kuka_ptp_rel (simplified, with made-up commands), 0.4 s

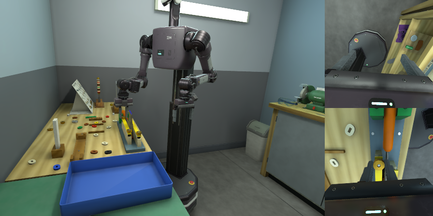R joints 4 7 -37 96 55 -100 98, 405 -97 883, 0 0 -100, -90 43 0, 27. L joints -47 -3 2 135 7 -88 59, 222 241 911, 0 0 -100, 93 -36 0, 110. Torso joints 870. Base. Camera 1120 819 1252, -74 -62 -26, -65 76 5

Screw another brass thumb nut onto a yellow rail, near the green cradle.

R: PTP_REL {A1 -3.35, A2 -1.13, A3 4.87, A4 2.37, A5 -17.54, A6 1.42, A7 -28.58}
R: GRIP(38.0)
L: PTP_REL {A1 0.05, A2 -0.05, A3 0.04, A4 -0.03, A5 0.00, A6 -0.03, A7 -0.06}
